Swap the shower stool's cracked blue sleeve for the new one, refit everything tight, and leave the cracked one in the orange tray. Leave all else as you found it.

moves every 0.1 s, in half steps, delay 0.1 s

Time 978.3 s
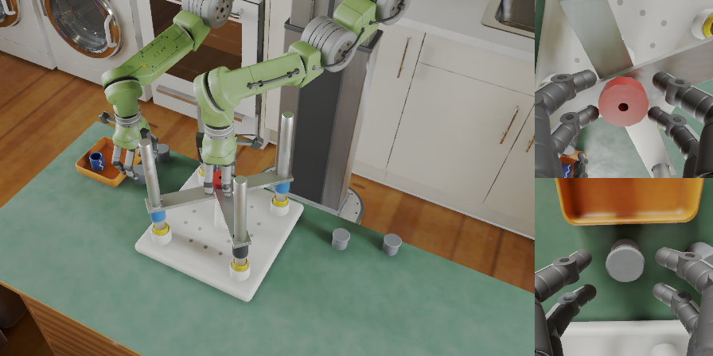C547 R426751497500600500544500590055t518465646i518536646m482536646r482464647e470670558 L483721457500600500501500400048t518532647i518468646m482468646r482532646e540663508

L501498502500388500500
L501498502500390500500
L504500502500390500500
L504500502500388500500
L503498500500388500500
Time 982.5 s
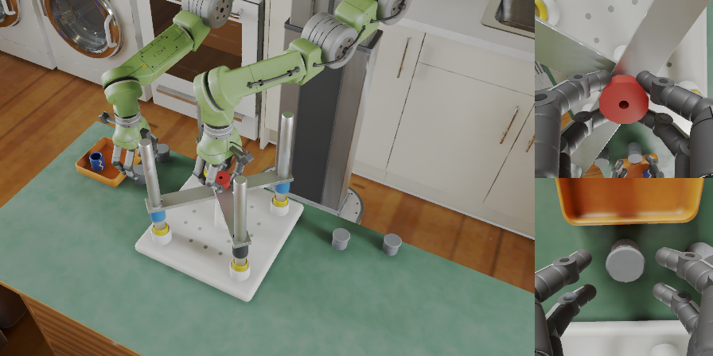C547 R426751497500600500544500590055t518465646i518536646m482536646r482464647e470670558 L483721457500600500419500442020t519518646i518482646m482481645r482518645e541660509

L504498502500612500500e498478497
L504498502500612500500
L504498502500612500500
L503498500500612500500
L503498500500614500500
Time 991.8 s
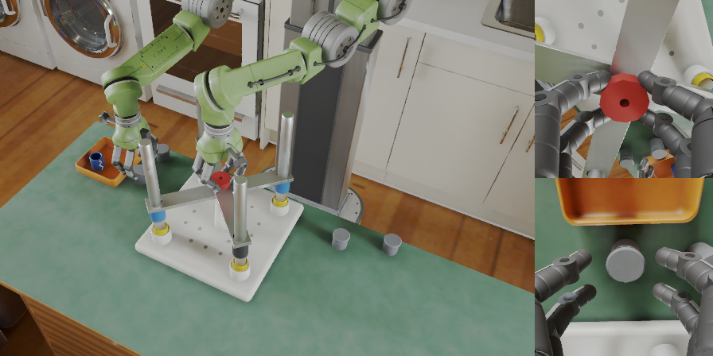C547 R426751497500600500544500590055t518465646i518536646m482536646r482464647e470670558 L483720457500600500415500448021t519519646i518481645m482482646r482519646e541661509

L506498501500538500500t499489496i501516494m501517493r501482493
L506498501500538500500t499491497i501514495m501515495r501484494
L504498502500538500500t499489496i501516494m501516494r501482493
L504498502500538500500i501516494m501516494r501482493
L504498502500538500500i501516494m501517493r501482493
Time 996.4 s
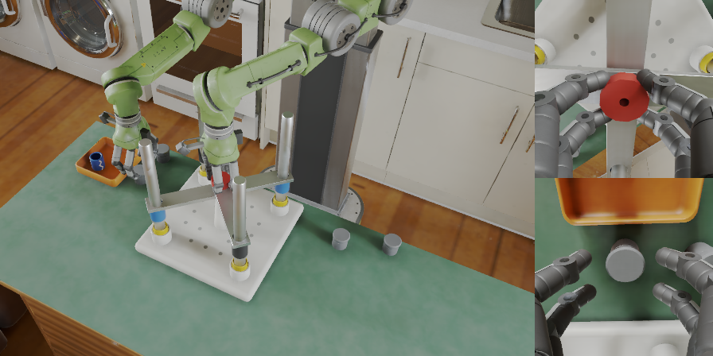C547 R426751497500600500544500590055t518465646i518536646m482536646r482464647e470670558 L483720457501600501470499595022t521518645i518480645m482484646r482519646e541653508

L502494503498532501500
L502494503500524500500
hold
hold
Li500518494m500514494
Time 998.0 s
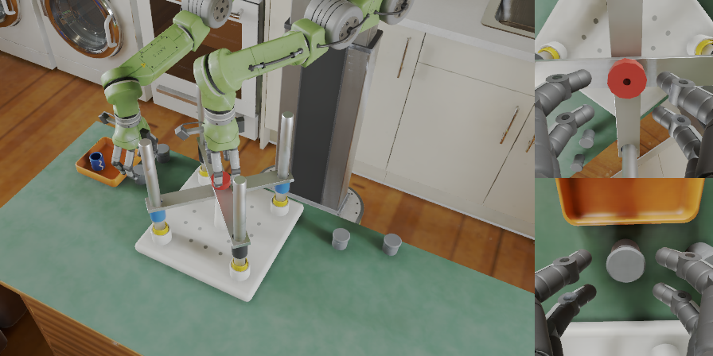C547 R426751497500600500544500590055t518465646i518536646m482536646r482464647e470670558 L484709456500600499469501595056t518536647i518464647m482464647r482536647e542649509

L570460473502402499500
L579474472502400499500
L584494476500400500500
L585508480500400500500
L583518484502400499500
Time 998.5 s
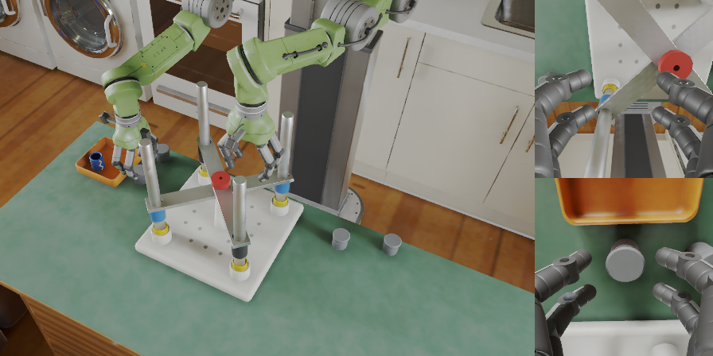C547 R426751497500600500544500590055t518465646i518536646m482536646r482464647e470670558 L503701449500600500405500530056t518536647i518463647m482464647r482537647e553652509

L579526486500400497500i500501500
L576536491500400497500
L575542494499400498500
L572546497500400500500
L569550499500400500500
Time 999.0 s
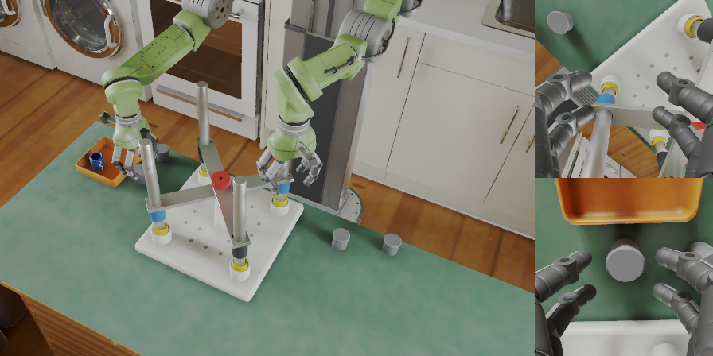C547 R426751497500600500544500590055t518465646i518536646m482536646r482464647e470670558 L523709446500600500417500445056t518536647i518464647m482464647r482537647e562663512

L564554500500400500500
L563556501499400498500
L560558503500402497500
L556560506502402499500
L555562507500400500500
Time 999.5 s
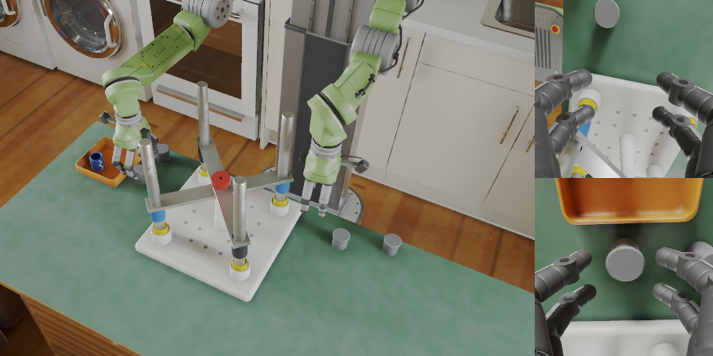C547 R426751497500600500544500590055t518465646i518536646m482536646r482464647e470670558 L537722446500600501482501402056t518536647i518464647m482464647r482537647e568672515

L553564508499400498500
L549566509499400498500
L544566510499402498500
L539564509500406500500
L530558507500418500500
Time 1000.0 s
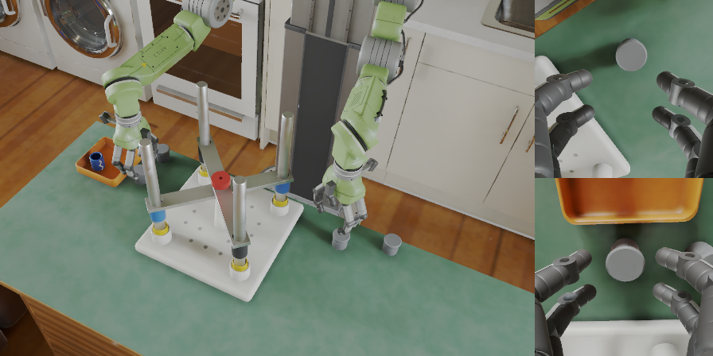C547 R426751497500600500544500590055t518465646i518536646m482536646r482464647e470670558 L550739447500600501564501423056t518536647i518464647m482464647r482537647e573681521

L516548505500448500500
L505538504
L501520502497496500500
hold
hold
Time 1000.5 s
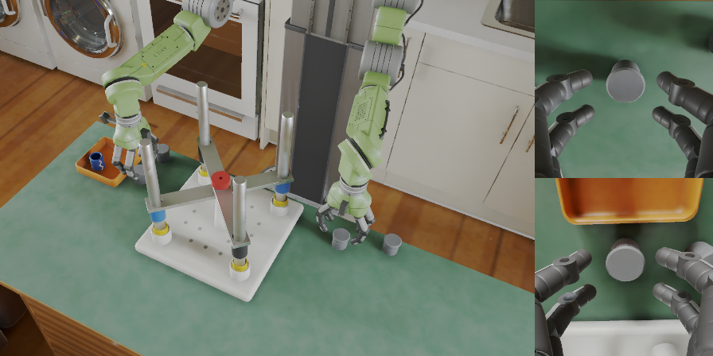C547 R426751497500600500544500590055t518465646i518536646m482536646r482464647e470670558 L554751448500600500589501454056t518536647i518464647m482464647r482537647e575685523

hold
hold
hold
R501494502
R500490503 L498498501
hold
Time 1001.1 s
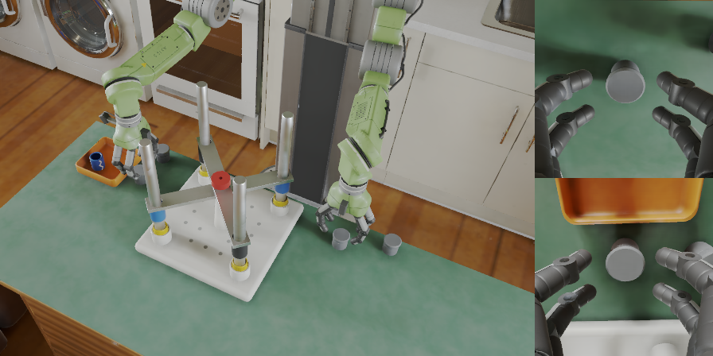C547 R426750497500600500544500590055t518465646i518536646m482536646r482464647e470670558 L554751448500600500589500454056t518536647i518464647m482464647r482537647e575685523

hold
R501498502
hold
R501508502t500504500i500496500m500496500r500505500 L501508502t500495500i500505500m500505500r500495500
R502530503t500510500i500490500m500490500r500510500 L504528502500498500500t500490500i500510500m500510500r500490500
R501550504500502500500t500512500i500488500m500488500r500512500 L505544504t500488500i500512500m500512500r500488500
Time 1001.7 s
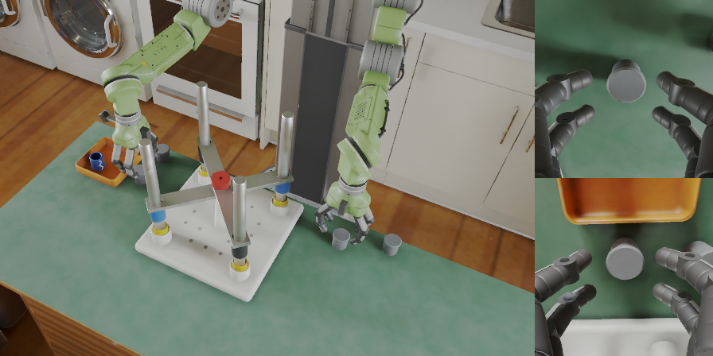C547 R426750497500600500544500590054t518465646i518535646m482535646r482465647e470670558 L554751448500600500589500454054t518535647i518465647m482465647r482536647e575685523

R501554504t500512500i500488500m500488500r500512500 L504546502t500487500i500512500m500512500r500488500
R500544503t500512500i500488500m500488500r500512500 L503538500500500500500t500487500i500513500m500512500r500488500
R501528502t500507500i500492500m500492500r500508500 L501526502t500494500i500511500m500511500r500489500
R502516503t500507498i500490497m500490497r500511497 L501514502t500495500i500506500m500506500r500494500
R501504502t500517492i500475489m500474489r500526488 L500504503500498500500t500496499i500504499m500504499r500496499
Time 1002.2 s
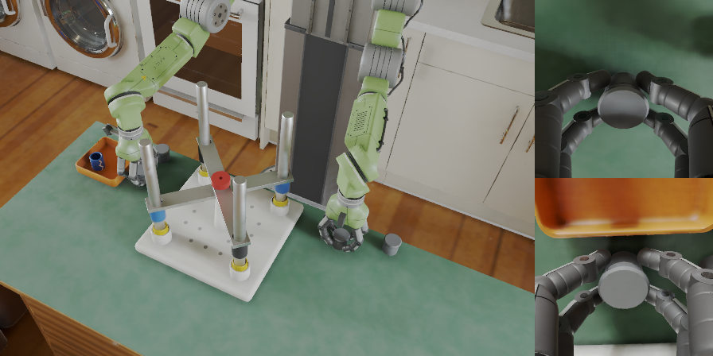C547 R426762497500600500545500589019t518483646i518518646m482518647r482482647e469673556 L554762448500600501589500455018t518517647i518483647m482483647r482518647e575686522

R502496503500498500500t500527486i500463479m500463479r500538478 L502496503t500484493i500519491m500519491r500481491
R501480502t500526486i500464479m500463478r500537477 L502482503t500476487i500533481m500532482r500468482
R500466500m500465479r500536478 L501468502t500478488i500532482
R500462500t499523487 L500462500t499479489r500470484
R502468503t498519489i500467480m500466480r500535479 L501466502t499478488i500534480m500533481r500467481
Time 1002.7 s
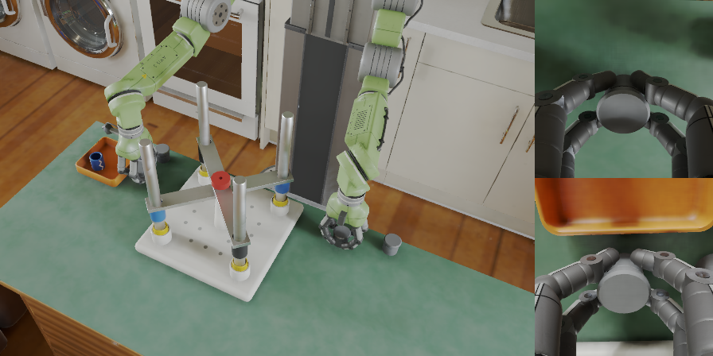C547 R426759497500600500544500590007t521491644i518513645m482514645r482486645e469672557 L555759448500600501590500456010t520512645i518486645m482486645r482515645e575686522

R501480502i500468481m500467481r500534480 Lt498477488i500535479m500534480r500466480
Rt498517490i500469482m500468481
Rt498517491i500469483m500469482r500533481 L500500500m500533480
Lt498478488i500534480m500533481r500466481
Rt497516491i500470483r500532482
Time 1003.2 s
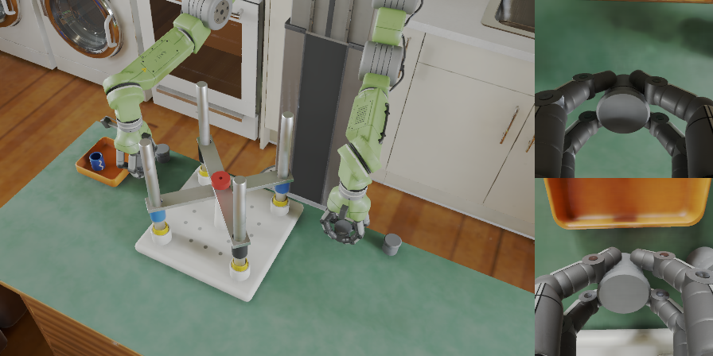C547 R426755497500600500544500590006t521491643i518513645m482514645r482485645e470671557 L555755448500600501590500456009t520512645i518486645m482486645r482515645e575686522

Rm500470483
R502500503i500471484 Lm500532481r500467481
R502502503t498513493i500474487m500473486r500528485
Rt498511494i500477489m500476488r500526487
hold
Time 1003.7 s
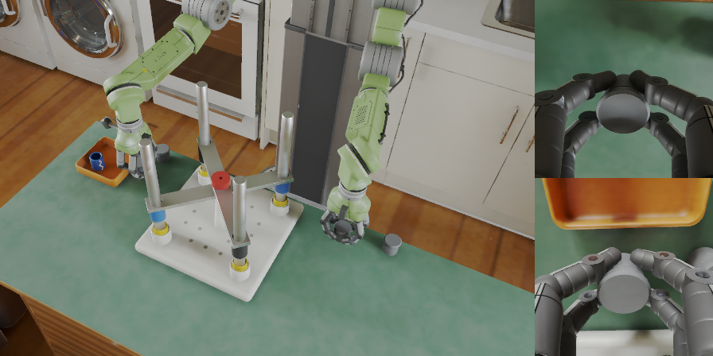C547 R426755497500600500544500590007t521491644i518513645m482514645r482485645e470672557 L555755448500600501590500456009t520512645i518486645m482486645r482514645e575686522

Rt498512494i500476488
hold
R500492503t498513493m500475487r500527486 L500488503
R500478500498502501500 L498474501t498479489i501533480m501532481r501467481
R500456493498512501500 L492450496499500498500
R500430483500524500500 L482424489
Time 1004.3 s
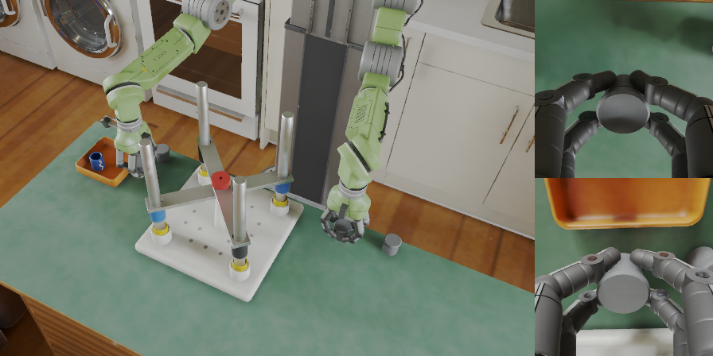C547 R426754497500600500544500590007t521490644i518513645m482514645r482485645e470671558 L554753448500600501590500456009t520512645i518486645m482486645r482514645e575685523

R501412474500536500500 L470406483e484468472
R502402466500542500500t498514493i500474487m500473486r500529485 L462398478
R504400462500544500500t498517491i500471484m500470483r500532482 L458398476i501534480m501532481r501467481
R505398459500544500500t498520489i500467481m500466480r500536479 L455400476i501534480m501532481r501467481
R506398458502544499500t498521488i500466479m500465478r500537477 L449402475i501534480m501532481r501467481
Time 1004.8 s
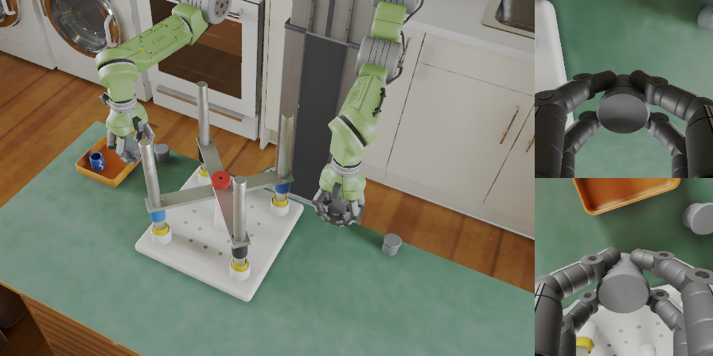C547 R426730489499600499572501569007t521490644i518513645m482514645r482485645e469663553 L545727443501600500590499456009t520512645i518486645m482486645r482514645e570676514

R511398457502544499500t498520488 L448404476i501534480m501532481r501467481
R512402456500544500500t498519489i500467480m500466479r500536478 L447406475i501533480m501532481r501467481
R514402455500546500500e490444456 L444406474i501533480m501532481r501467481
R516404451500546500500i500468481m500467480r500535479 L441408474i501533480m501532481r501467481e461428454
R519404449499546498500 L438410476i502534480m502532481r502467481e461416457
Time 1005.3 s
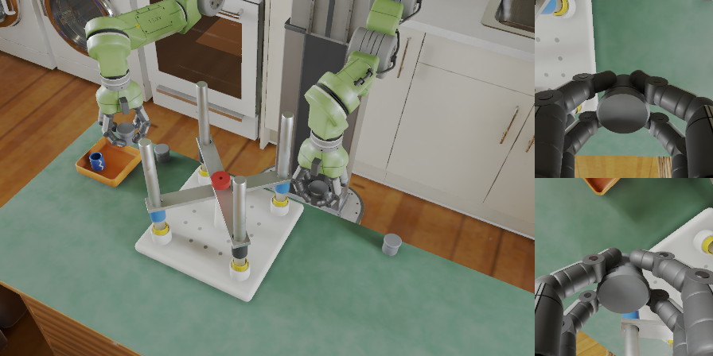C547 R428707478499600500592501539006t521491643i518513644m482514645r482485645e468654545 L533706437501600500590499456009t520512645i518486645m482486645r482514645e563665504

R522408446499546498500 L435412476i502534480m502532481r502467481e459410458
R527410445500548500500 L434414474i502534480m502532481r502467481e458410459
R532414442500548500500 L431416474i502534480m502532481r502467481e454416457
R537418436500548500500 L427420475500498503500i502534480m502532481r502467481e450424455
R543428434499548498500 L424426474i502534480m502532481r502467481
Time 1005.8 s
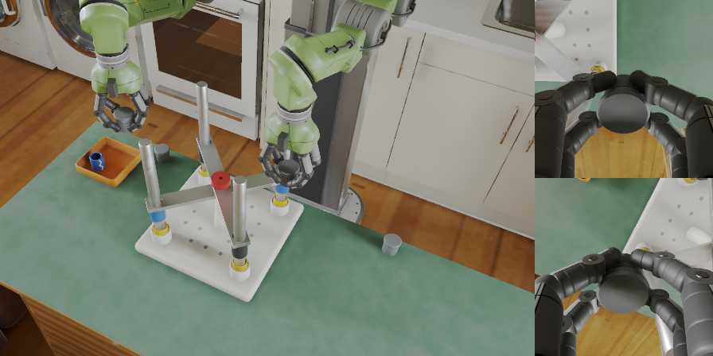C547 R434684464499600500600501498006t521491643i518513644m482514645r482485645e467639532 L516684430501600500590499456009t520512645i518486645m482486645r482514645e552643494

R549436429499548498500 L420432472i502534480m502532481r502467482
R548454437500544500500 L428448476i502534480m502532481r502467482
R543474451500534500500 L443472483i502534480m502532481r502467482
R531498472498522501500 L464498492i502533480m502532481r502468481
R516516491t497516491i500471484m500470483r500532482 L484520499i502533480m502532481r502468481
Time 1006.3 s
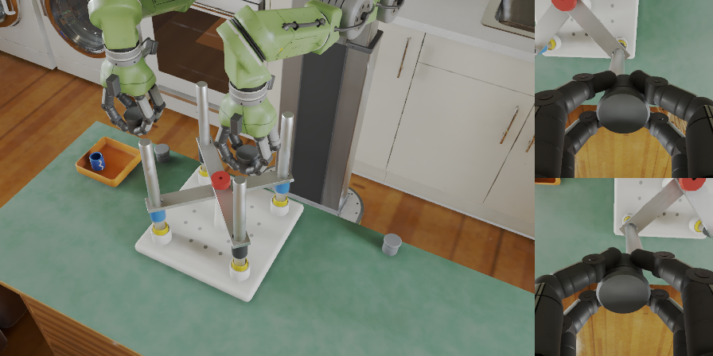C547 R445671447500600501592501460006t521491643i518513644m482514645r482485645e469627518 L497670423501600501590500457009t520512645i518486645m482486645r482514645e539627484

R506520501t498510495i500478490m500477489r500525488 L498524504i502533481m502532482r502468482
R501510504499500498500 Li502533480m502532481r502468481
R501502504t498511494i500478489 Li502534480m502532481r502468481
Rm500476488r500526487 Li502533480m502532481r502468481
L504500502t497479489i502533480m502532481r502468481
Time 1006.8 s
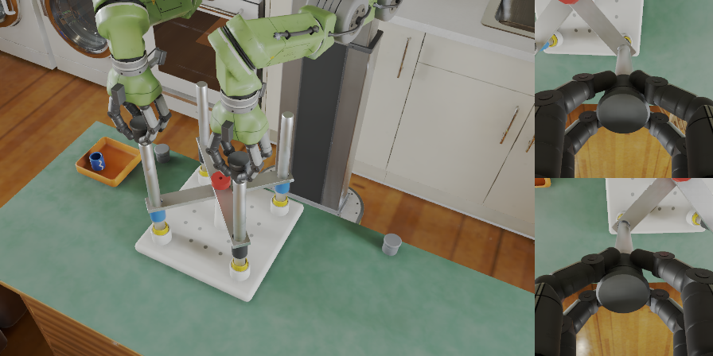C547 R447674445500600500590500456007t521490644i518513645m482514645r482485646e470630517 L494673422500600500590500457009t520512645i518486645m482486645r482514645e538629484

Li502534480m502532481r502468481
Li502534480m502532481r502468482
R502498506 L505498506i502534480m502533481r502468482
Li502534480m503532481r503468482
R502498506 Li503533480m503532481r503468482
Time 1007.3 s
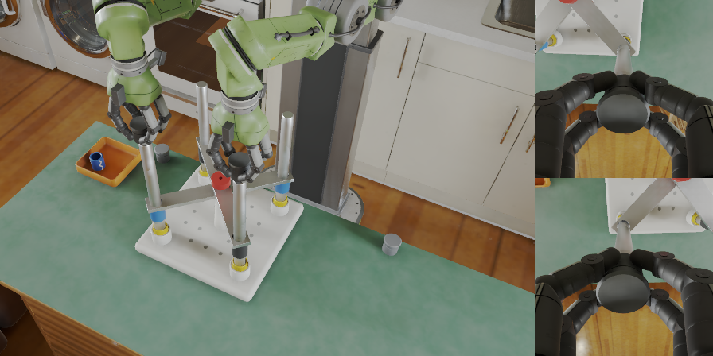C547 R447674445500600500590500456007t521490644i518513645m482514645r482485646e470630517 L495673422500600500590500457010t519512645i518486645m482486645r482514645e538629484

Li503533480m503532481r503468482
Li503533480m503532481r503468482
Li503533480m503532481r503468482
R502504503 L502504503499500498500i503533480m503532481r503468482
R504510505 L501512504i503533480m503532481r503468482
R504516505 L501518504i503533480m503532481r503468482
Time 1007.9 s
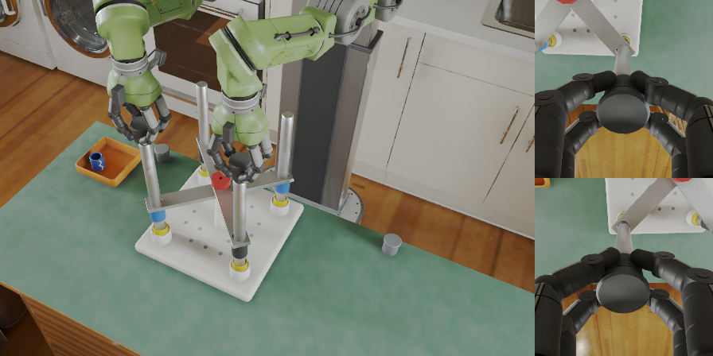C547 R447675445500600500590500456007t521490644i518513645m482514645r482485646e470630517 L495674422501600500590500457010t519512645i518486645m482486645r482514645e538630484

R501518504 L502520503i503533480m503532481r503468482
R501522504 L502520503i503533480m503532481r503468482
R501520504 L502520503i503533480m503532481r503468482
R502514503 L502512503i503533480m503532481r503468482
Li503533480m503532481r503468482
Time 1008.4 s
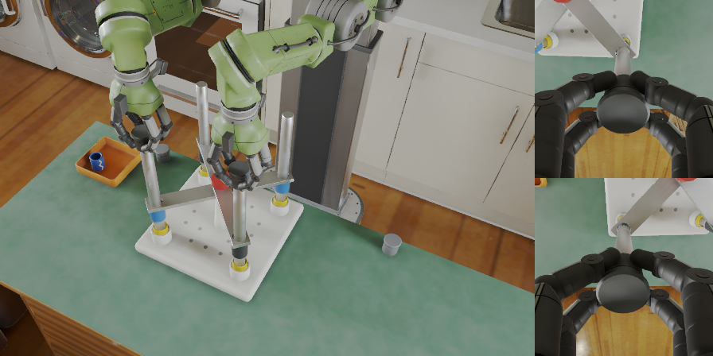C547 R447680445500600500590500456007t521490644i518513645m482514645r482485646e470634518 L495680422501600500590499457010t519512645i518486645m482486645r482514645e538634484

Li503533480m503532481r503468482
Li503533480m503532481r503468482
Li503533480m503532481r503468482
Li503533480m503532481r503468482
L501498504i503533480m503532481r503468482
Lt498480490i503533480m503532481r503468482
Li503533480m503532481r503468482
Li503533480m503532481r503468482
Li503533480m503532481r503468482
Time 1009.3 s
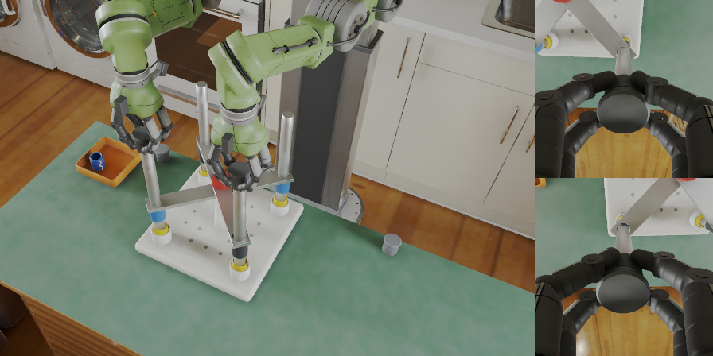C547 R447680445500600500590500456007t521490644i518513645m482514645r482485646e470634517 L494680422501600500590499457010t519512645i518486645m482486645r482514645e538634484

Li503533481m503532482r503469483
R501506504 L504506505i503533481m503531482r503469483
R501522504 L502524503501500502500i503532481m503531482r503469483
R501530504 L502532503i503532481m503531482r503469483
R502524503 L502524503t497480490i503532481m503531482r503469483
R504518505t498514493i500475487m500474486r500528485 L504518505i503532481m503531482r503469483
R502524506t498517491i500471484m500470483r500532482 L502524503i503532481m503531482r504469483
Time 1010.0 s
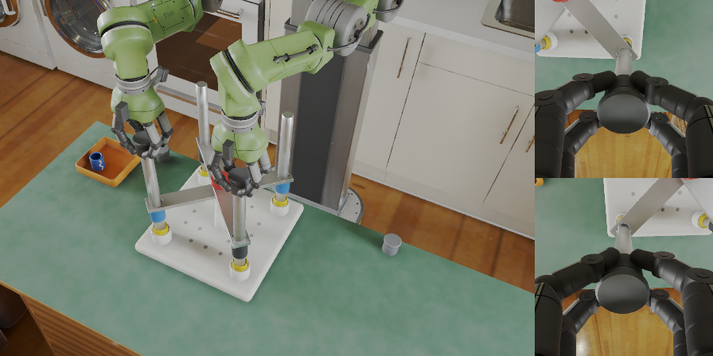C547 R447684445500600499590500456007t521490644i518513644m482514645r482485645e470637518 L494684422499600500590501457010t519512645i518486645m482486645r482514645e538637484

R500530503t498520489i500468481m500467480r500536479 L503528500i503533481m503531482r504469483
R500536500t498521487i500465478m500464477r500538476 L502534499i503533481m503532482r504469483
R500540500t497522487r500539475 L502540499t499478488r500468482
R500542500m500464477 L502544499
R498542501t497521487i500464477m500463476r500541474 L503544500
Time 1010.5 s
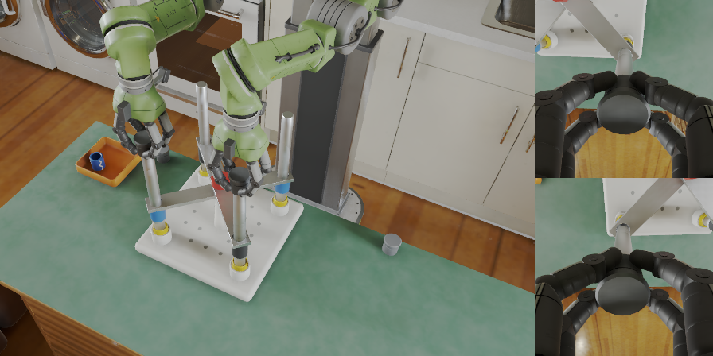C547 R448685445499600498590500456005t521492643i518513644m482513644r482484645e470638517 L494684423499600499590501457010t519512645i518486645m482486645r482515645e538637484

Ri500463476 Lt499477488i500534481m500533481r500466481
Lt499477487i500535479m500534479r500465479
Lt499476487i500536479m500535479
hold
R498538501507500500500 L502540499i500536478r500464478
R498532501 L502534499504500495500
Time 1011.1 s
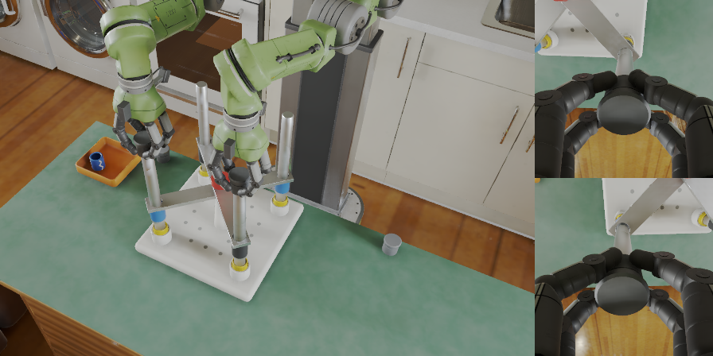C547 R448685445499600497590499456004t521492643i518512644m482513644r482484645e470638517 L494684423498600499590501456008t521511644i518486645m482487645r482515645e538638484

R500528500 L502528499
R500522503 L503522500504500495500t497482490i500532482m500531482r500466481
R500516503 L504516502t497484491i500530484m500529484r500468483
R501510504 L504510502t497485492i500528485m500528485r500470485
R502504506 L504504505t497486492i500527486m500526486r500471485
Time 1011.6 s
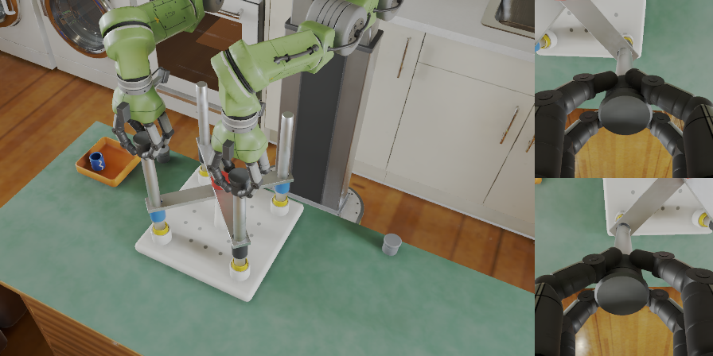C547 R447685445499600499590500456004t521492643i518512644m482513644r482484645e470638517 L494684422499600499590500456005t521508644i518487644m482487645r482515645e538637484

R502498506 L504498505t497486493i500526487m500525487r500472486
R502496506 L505496506t497487493r500473487
Rt497522486m500462475r500542473 Li500525488m500524488
Rt497517491i500469482m500468482r500535480 Lt497487493i500524488m500523488r500474488
Rt497514493i500474486m500473486r500531484 Lt497488494i500523489m500523489r500475489
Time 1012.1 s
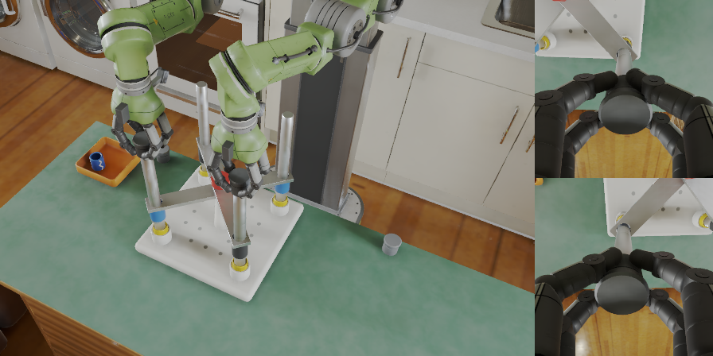C547 R447684445500600500590500456005t521492643i518513644m482513644r482485645e470637518 L494684422500600500590500457005t521509644i518487645m482487645r482515645e538637485

Lm500522489r500476489
Rt499507497i500486494m500485494r500517494 Lt499494497i500512495m500512495r500487495
Rt500501499i500499500m500499500r500501500 L502500503t500499500i500500501m500501500r500499500
R504502505t500500499i500501500m500501500r500499500 Lt500501500i500499500m500499500r500501500
R502504503t500499499i500502500m500501500 L504504505i500498500m500499500
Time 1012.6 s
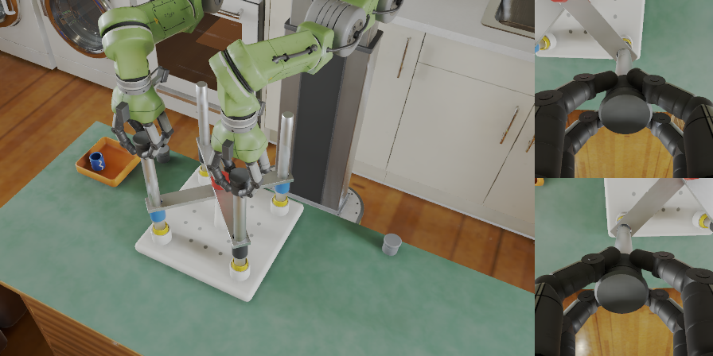C547 R447684445499600500590500456008t522490644i518513645m482514645r482483646e470637518 L494684422500600500590500457008t522510645i518486646m482486645r482517646e538637485

Rt499499499m500501499r500499499 L502504503t499501499i500498499m500499499r500501499
R500502503t499498500i500502500m500502500r500498500 L502502503t500502500i500498500m500498500r500502500
R501500504t498488502i500511501m500510501r500491501 L501500502t498513501i500490501m500490501r500509501
R501496504t498477503i500519502m500519502r500483501 L502496503t498522501i500482501m500481501r500517501
R502488503t498471502i500519502m500521501r500479500 L502488503t497528500i500481501m500477501r500522500
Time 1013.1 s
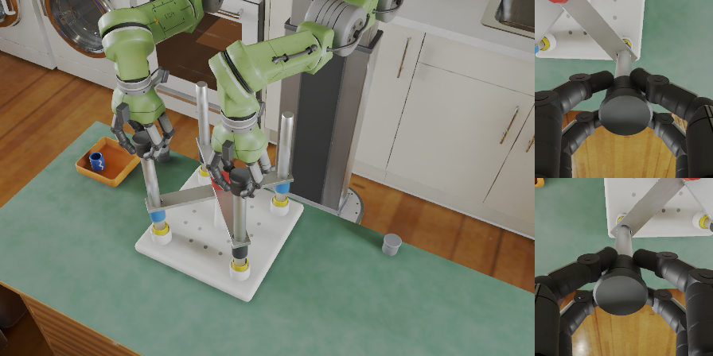C547 R447684445500600500590501456015t521486644i518517645m482518645r482479646e470637518 L494684422501600500590499457016t521514645i518482645m482482645r482521646e538637484

R502476503t498485501i500512501m500513501r500488500 L502474503t498515500i500488500m500487500r500512500
R502460503t499496500m500505500r500496500 L502460503t499504500i500494500m500495500r500504500
R501444504i500502500 L504444505t500498501r500498500
R494442512r500502500 L512444503
R482454523 L529456499
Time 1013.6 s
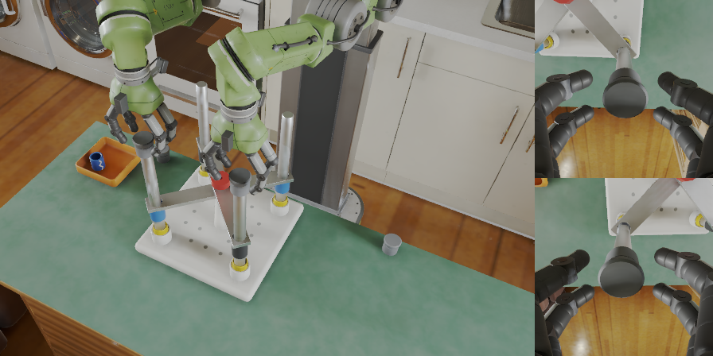C547 R447675445499600500590501456056t519463646i518535647m482536646r482463646e470631517 L494675422500600500590500456056t519536646i518464646m482463646r482537646e538630484

R466472538 L551474495
R450484554 L573486491
R451494556 L576498491500502500500
R463500544 L558504495
R480504527503500500500 L533504501
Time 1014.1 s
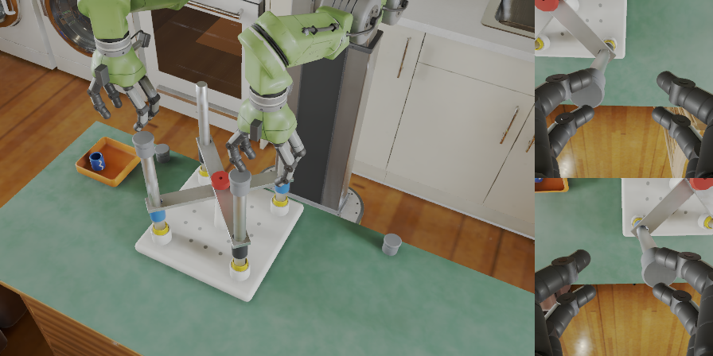C547 R438670454500600500590500456056t519464646i518535647m482536646r482464646e466630523 L507671420500600500590500456056t519536647i518464646m482463646r482536646e545630484

L516502501
hold
hold
L500498503
B496500500
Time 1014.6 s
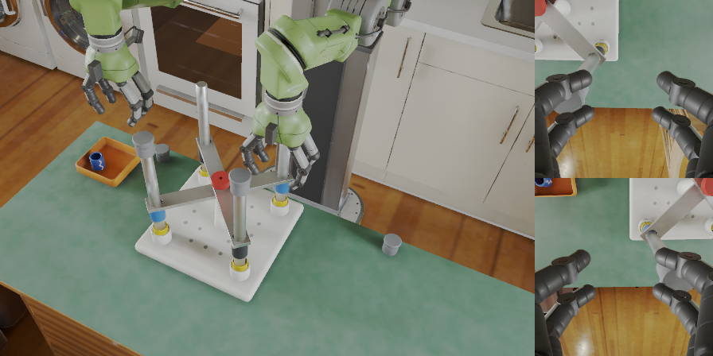C547 R435671457499600501590501456056t519464646i518535647m482536646r482464646e465630525 L512671419500600500590500456056t519536647i518464646m482463646r482536646e548631485

B484500500
B467500499
R505492514 B453500498
B447500498
B449500499
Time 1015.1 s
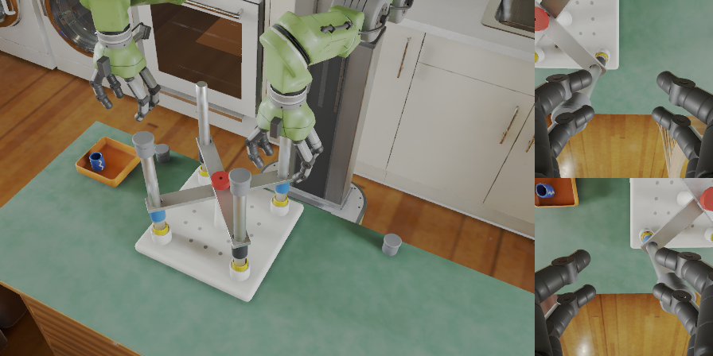C547 R440672469500600502590501456056t519464646i518535647m482536646r482464646e473630541 L516672431501600500589500455056t519536647i518464646m482463646r482536646e555631501

B460500499
B476500499
hold
hold
hold
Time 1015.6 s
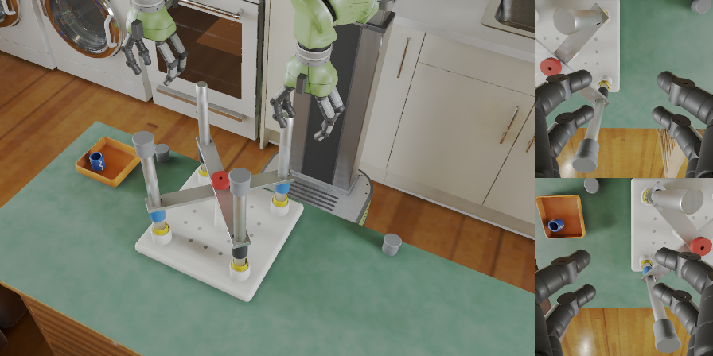C547 R448669486499600500590501455056t519464646i518535647m482536646r482464646e477630551 L524670448500600499589499455056t519536647i518464646m482463646r482536646e559631510

hold
hold
hold
hold
hold
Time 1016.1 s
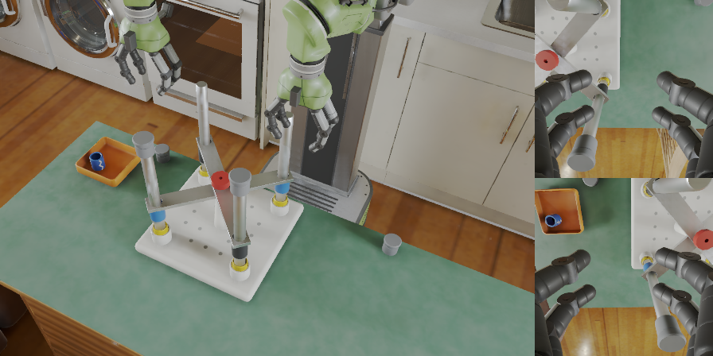C547 R447671483499600501590501455056t519464646i518535647m482536646r482464646e477630551 L523671444500600500589500455056t519536647i518464646m482463646r482536646e559631510

hold
hold
R496514505499502498500 L510512497
R500528523499504498500e500520517 L531524504e519514508
R498558541499506498500e500514513 L556546511e531534512
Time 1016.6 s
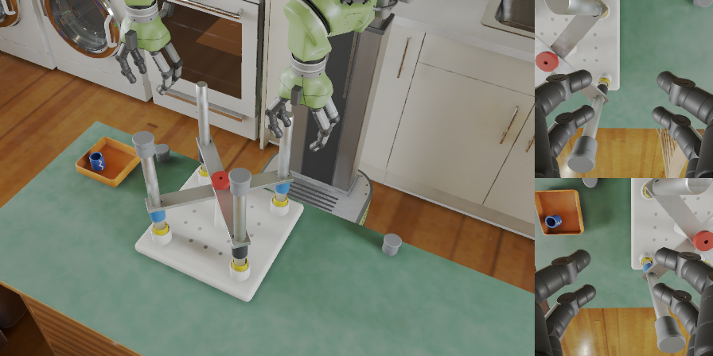C547 R446672483500600501589501455056t519464646i518535647m482536646r482464646e477631551 L523672444501600500589499455056t519536647i518464646m482463646r482536646e559631510

R497580550500508500500e500506517 L572566509e540554513
R494598552498510501500 L579584506
R490602547497510502500 L577588500
R487606547498510501500 L576590498
R486602545500510500500 L576588498
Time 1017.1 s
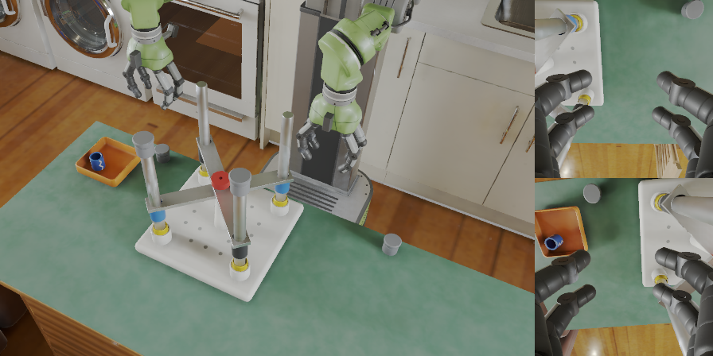C547 R445693494500600500586500449056t519464646i518535647m482536646r482464646e479641562 L540690445500600500589500455056t519536647i518464646m482463646r482536646e569645514

R489602548500510500500 L576586501
R490600550500510500500 L575584504
R491600552500510500500 L576586505500498500500
R490600550500510500500 L576586505
R489602548498510501500 L577588503
